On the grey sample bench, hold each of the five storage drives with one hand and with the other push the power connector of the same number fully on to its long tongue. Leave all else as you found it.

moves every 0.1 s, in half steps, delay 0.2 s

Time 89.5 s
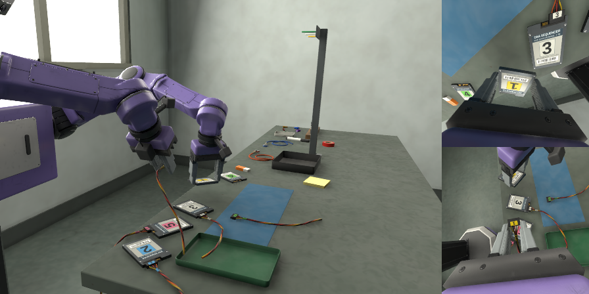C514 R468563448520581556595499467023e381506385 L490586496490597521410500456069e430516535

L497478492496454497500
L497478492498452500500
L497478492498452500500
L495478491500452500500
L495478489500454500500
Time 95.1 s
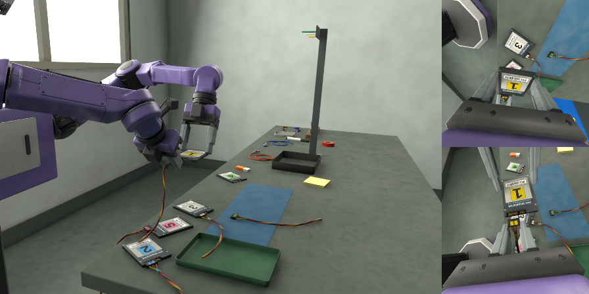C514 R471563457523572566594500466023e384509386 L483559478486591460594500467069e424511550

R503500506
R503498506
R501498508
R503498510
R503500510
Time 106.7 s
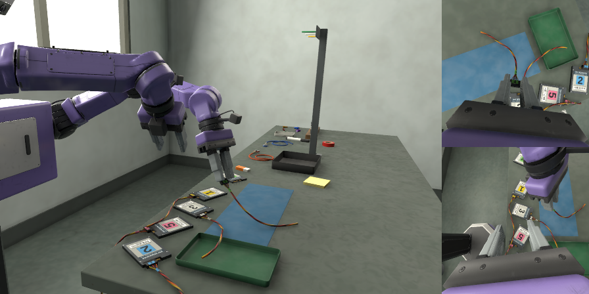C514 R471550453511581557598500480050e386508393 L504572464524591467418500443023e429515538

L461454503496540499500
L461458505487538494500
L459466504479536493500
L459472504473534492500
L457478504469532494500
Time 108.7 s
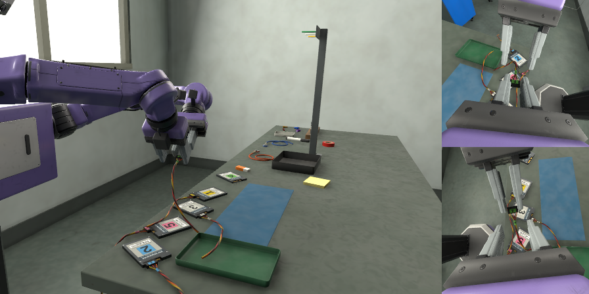C514 R472559457511581557598500480050e388511394 L474558467485562423402500519023e423530568

R500502500506500499500
R500504500513500496500
R500506500519500495500
R498506498521498495500
hold
R500504498
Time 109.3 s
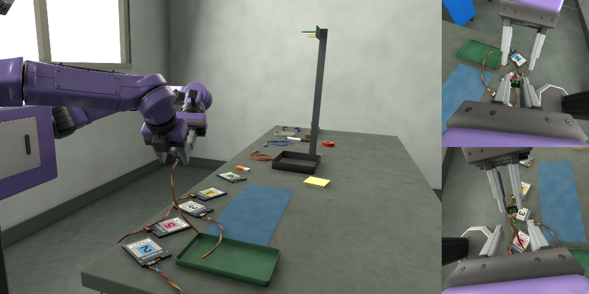C514 R473560457513577563598499480050e388512390 L474558467485562423402500519023e423529568

L500500500
R500500500
hold
R500500502
R501504510502500500500
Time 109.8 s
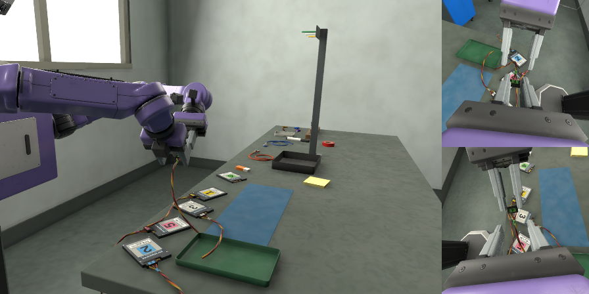C514 R472560457513573567598499481050e388513388 L474558467485562423402500519023e423529568

R503508521
R505514535504500501500
R508516542504500499500
R507514539
R506508529
R502504516
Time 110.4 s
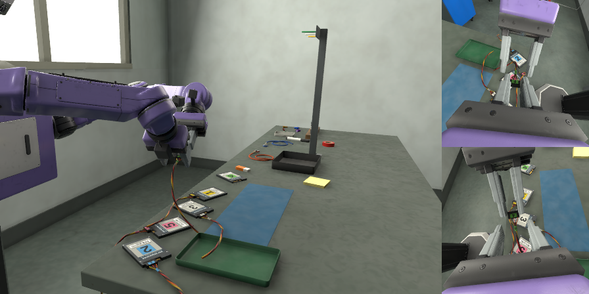C514 R474562462513572568598500481050e390515391 L474558467485562423402500519023e423529568

hold
hold
hold
R500500500500500500460
R500500500500500500460
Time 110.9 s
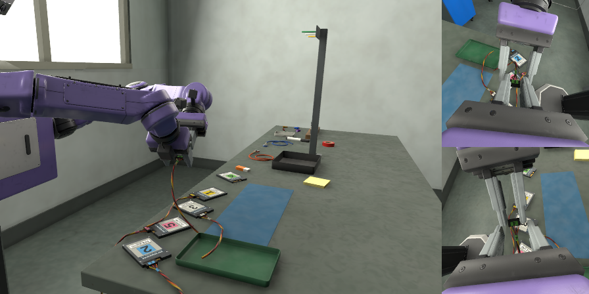C514 R474563465513572569598499481050e390516393 L474558467485562423402500519023e423529568

R500500500500500500461
hold
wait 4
L500500500500500500540
L500500500500500500540
L500500500500500500540
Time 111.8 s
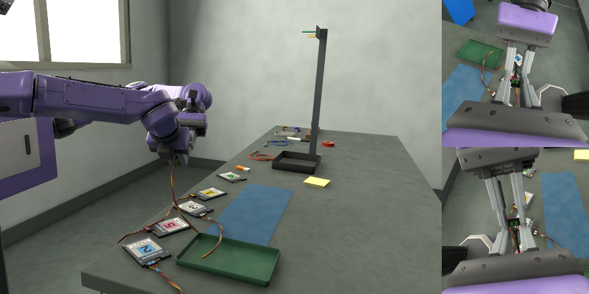C514 R474563465514572569598499481023e390516393 L474558467485562423402500519028e423529568

L500500500500500500535
hold
hold
R499498496496500501500 L499496506
R500498488488502502500 L502488516
R499496480481502503500 L511486540502496500500
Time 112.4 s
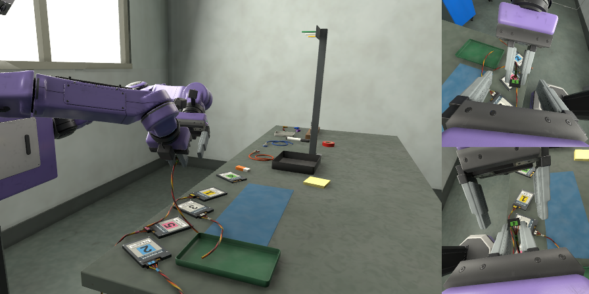C514 R474563465513572569598499481023e390516393 L474558467485562423402500519094e423530568

R497496475475502505500 L521490567504488499500
R499496480479502503500 L534504593508478499500
R500498488 L539520610512472498500
R499500496494500501500 L546532619516468500500
L546540621516466500500
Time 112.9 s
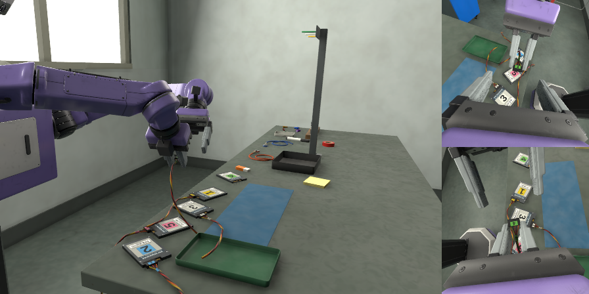C514 R474563461512580558598499480023e390512397 L478557478491564424401500512094e418531575

R500500498 L546544621518466500500
L546548621518466500500
L546550619518466502500
L546552619516464502500
L546554619516464504500
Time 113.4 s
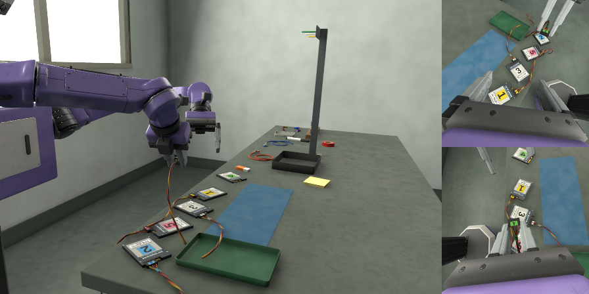C514 R474563461512581557598500480023e390512397 L488566504509572432401500487094e410535584

L546554619516464504500
L544556617515466506500
L544558617517466506500
L545560615515466506500
L545560615515464508500
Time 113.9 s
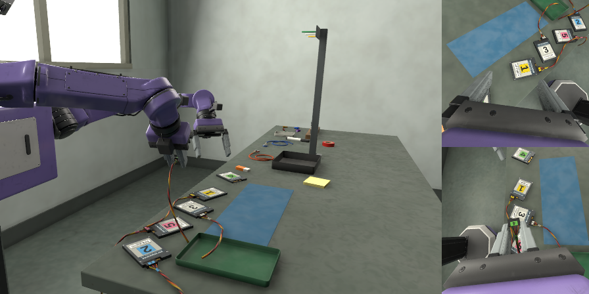C514 R474563461512581557598500480023e390512397 L498577529523580444407500462094e406539588

L540556606513468508500
L534546589511472506500
L524532562510480503500
L514518532
hold
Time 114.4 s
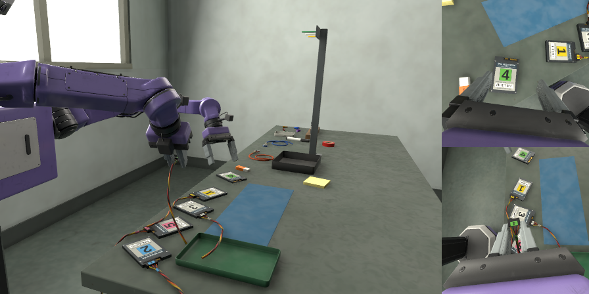C514 R474563461512581557598500480023e390512397 L506589551529586458418499442094e407540587

hold
hold
L502512498500500500492
L505526497
L505540495
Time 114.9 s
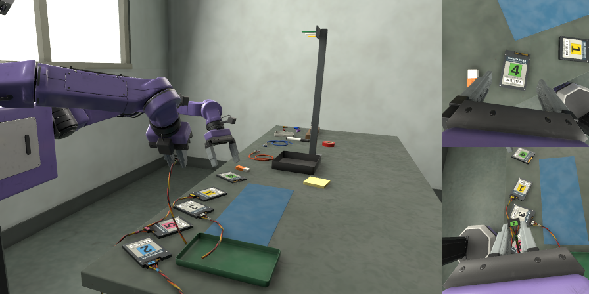C514 R474563461512581557598500480023e390512397 L508591554531587460420500439089e408540587

L505546495
L503540494
L503530496
L500516498
hold
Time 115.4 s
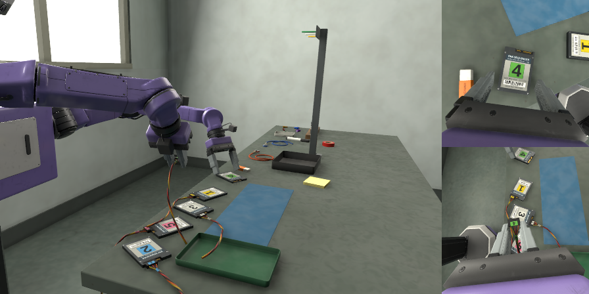C514 R474563461512581557598500480023e390512397 L509599553530587460420500440086e409541586

L500502500
hold
hold
L500500500500500500460
L498498500500500500460
L498498500500500500460
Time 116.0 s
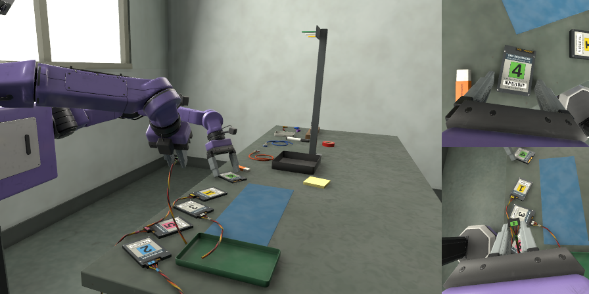C514 R474563461512581557598500480023e390512397 L509600553530587460420500439069e410541586

L500498500500500500490
L500498498500500500490
L499486496500502500490
L495472491500504500500
L488450472500512500500
L481434449500522500500
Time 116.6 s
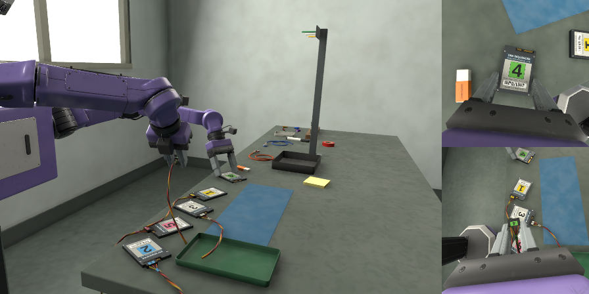C514 R474563461512581557598500480023e390512397 L509599553530587460420500440069e409541586

L472424425500530500500
L468422413500536500500
L464424408500538500500
L462426406500540500500
L461428402500540502500
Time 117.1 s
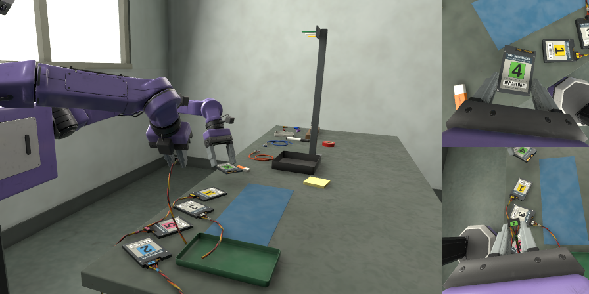C514 R474563461512581557598500480023e390512397 L504585540523587456411501455069e410537585

L461432400500540502500
L461436400500538502500
L460438398498538500500
L458444395498538500500
R500500502 L458450393498540500500
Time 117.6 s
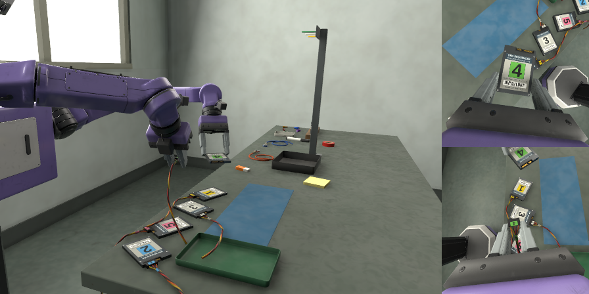C514 R474563461512581557598500480023e390512397 L496571520509587451402500482069e414529578

R501500510 L456456391500540500500
R503500521 L458464391500538500500
R504500529 L463472404500532500500
R504500529 L470482425498526500500
R503500521 L482490455498516500500
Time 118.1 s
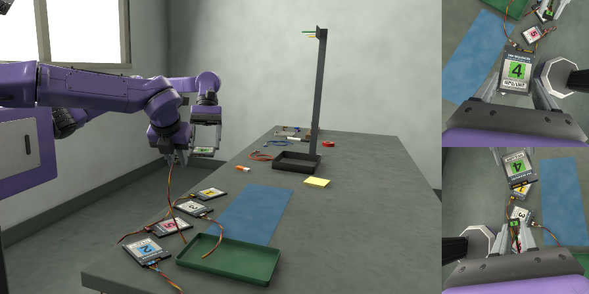C514 R474563463512581557598500480023e391513399 L487561497495587451401500511069e420523568

hold
hold
R500498500
hold
hold
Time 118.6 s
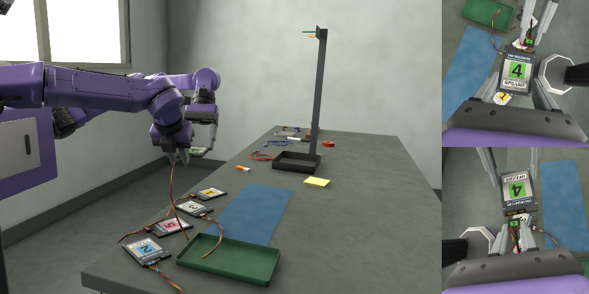C514 R475563466512581557598500480023e391513401 L484559490490587451402500520069e422522565

R500498502500502500500
R499498506
R499498508500502498500
R501498508
R501500508
R501500508
R501500510
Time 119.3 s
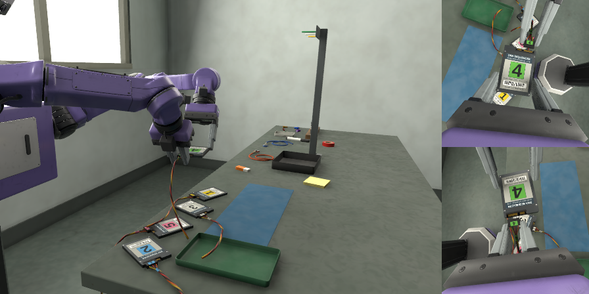C514 R475563467513581557598499479023e391513402 L484559490490587451402500520069e422522566

R503500510
R502498514
R504498517
R503498521
R503498523
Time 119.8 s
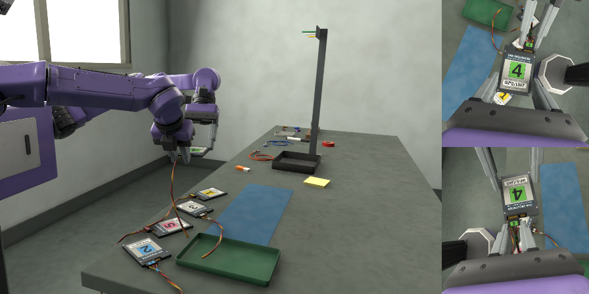C514 R475563469513581557598499479023e391513404 L484559490491587451402500520069e422522566

R503498525
R503498523
L495500489
R500498516
hold
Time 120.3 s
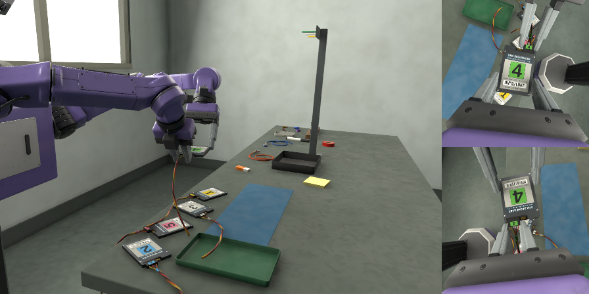C514 R476563471513582556598499479023e392514406 L485559491491587452402501520069e422522566

hold
R497500506
R496500497e500504484
R495500489
R496500487
R497500490
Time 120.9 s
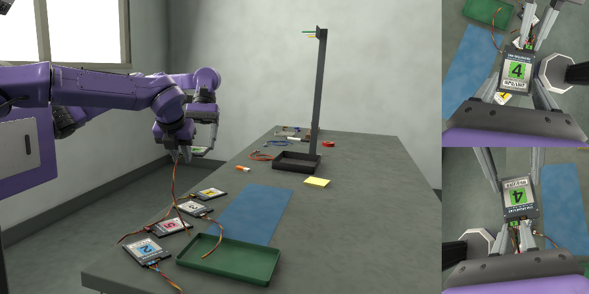C514 R476563470513581557598499479023e392514404 L484559490491587452402500520069e422522565

hold
hold
hold
R498500498500500500537
hold
hold
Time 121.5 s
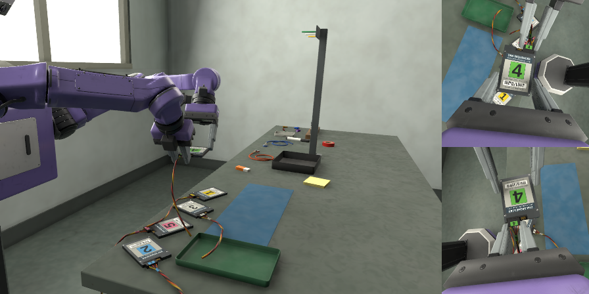C514 R475563469513581557598499479023e392514403 L484559489490587451402500520069e422522565

R500498500
R500492498 L505502511500496500500
R499480494 L512508532500488500500
R496460487 L522520560500478500500
R493438479 L532532587500468500500
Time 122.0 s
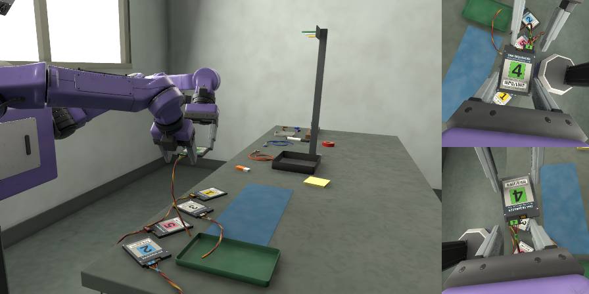C514 R475562469513581557598499479060e391514403 L484560490491587451402500519069e421522566

R493430477 L538544604500460500500
R493440479 L541550611500456500500
R494460485 L541558611500456500500
R497480492 L542560609500456500500
L542564607502456500500
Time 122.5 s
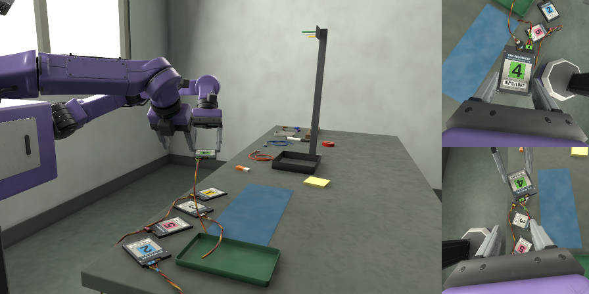C514 R474550465513581557598499479060e389510402 L492567509503587450400500493069e415529577

L540564604502456500500
L540568604502456500500
L540570604500456500500
L540572604500456500500
L538572604500456500500
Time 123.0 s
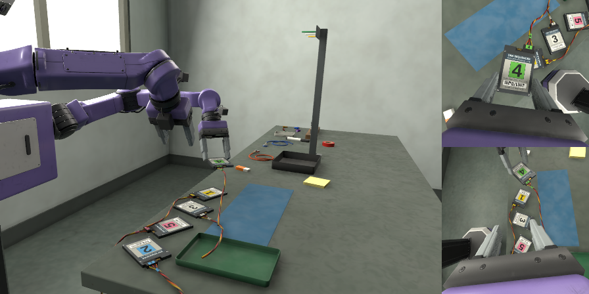C514 R474549464513581557598499479060e389510401 L500580529517587453406500465069e411535583

L534568591502460500500
L526562574502468500500
L518552549500478498500
L511538526
L505522509500496498500
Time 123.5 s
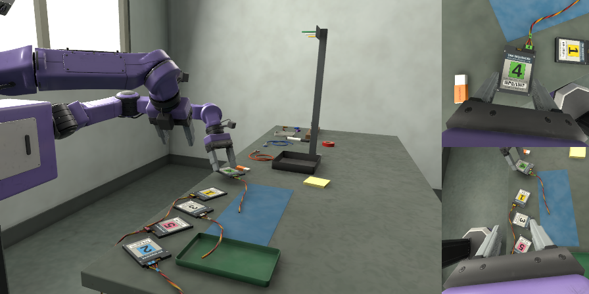C514 R474549464513581557598499479060e389510401 L508596551530587461422499438069e409541586

hold
L500502498
hold
hold
R498500500500500500534 L498500500500500500511
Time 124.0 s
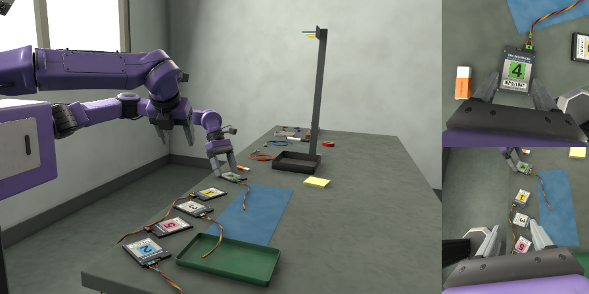C514 R474549464513581557598499479060e389510401 L509600553532587462424500435069e409542586

hold
hold
hold
R495498493 L500492500
R486498484 L500480500
R474498468 L494460503
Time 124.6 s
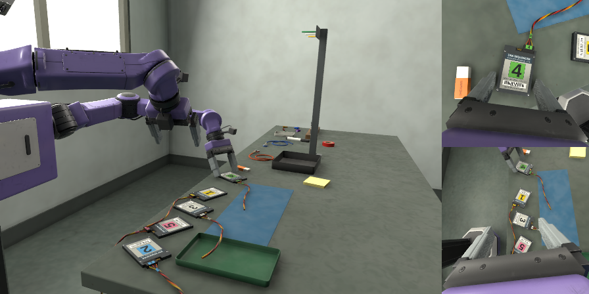C514 R474549464513581557598499479094e388509401 L509600553532587462424500435080e409542586

R460500450 L485442506
R457500446 L472426510
R458498450 L462420515
R470498466 L453416516
R484500482 L449418519
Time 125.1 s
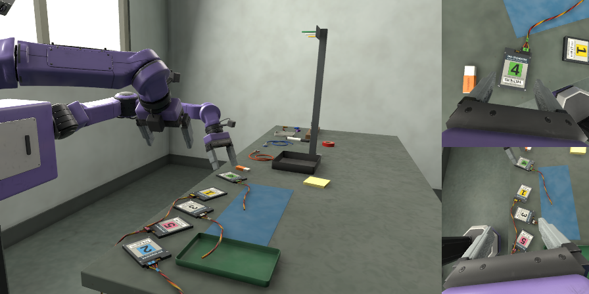C514 R467549456514581557598498479094e382504391 L506590554532587462424500435080e404541589

L453424518
R498502498 L460436515
L473454508
L483474504
hold
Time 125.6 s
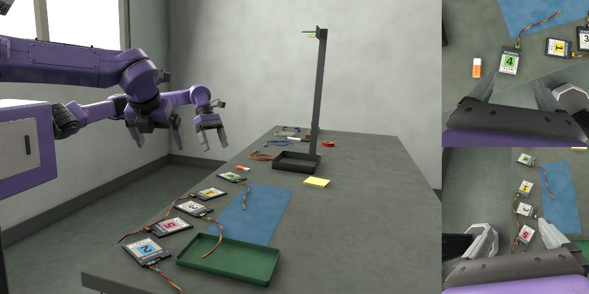C514 R465549453513581557598499479094e380503389 L497575558533587462424501435080e398543593

hold
hold
hold
hold
hold
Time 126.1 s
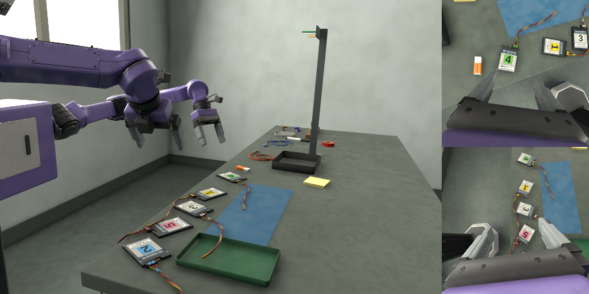C514 R465549453513581557598499479094e380503389 L495572558532587462424500435080e397544594

hold
hold
hold
hold
hold
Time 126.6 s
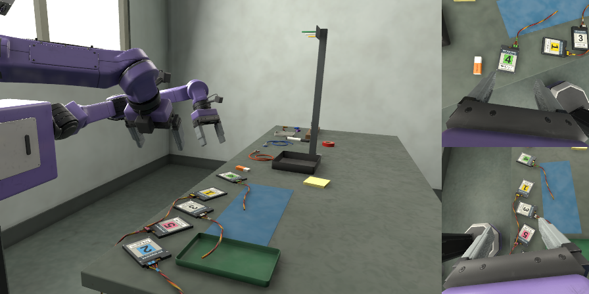C514 R465549453513581557598499479094e380503389 L495572558532587462424500435080e397544594

done
